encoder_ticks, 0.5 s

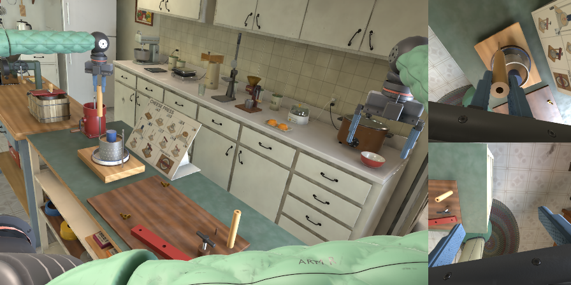R joints 140 63 -123 87 110 -103 21, 740 -572 515, 0 0 -100, 0 -100 0, 110. L joints 114 53 -111 71 104 -92 49, 899 553 347, 0 0 -100, 55 -83 1, 23. Torso joints 705. Base. Camera -30 -499 749, 83 38 -41, 48 -87 15
3638,2762,653,3043,3300,872,2284,110,3343,2654,781,2860,3231,1002,2609,23,705,0,0,2048

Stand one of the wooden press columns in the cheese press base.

3637,2762,653,3042,3300,872,2283,110,3334,2657,783,2863,3227,1009,2611,0,705,0,0,2048
